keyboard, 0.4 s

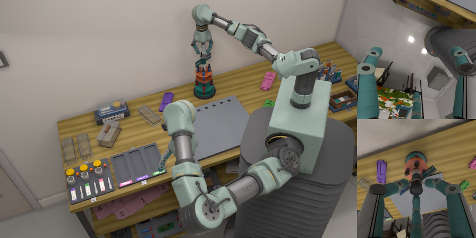R 37 1148 1547, 0 100 0, 89 0 -46, 39, tips 0 -28 146, 24 14 147, -24 13 147. L -57 966 699, 0 100 0, 36 0 93, 142, tips 0 82 147, 71 -41 147, -71 -41 147. Base. Camera 1429, -6 73 68, 100 8 0

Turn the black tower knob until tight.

R> a1 f1 s1 e13 x16 thumb 0 5 0 index -4 -3 0 middle 5 -2 0
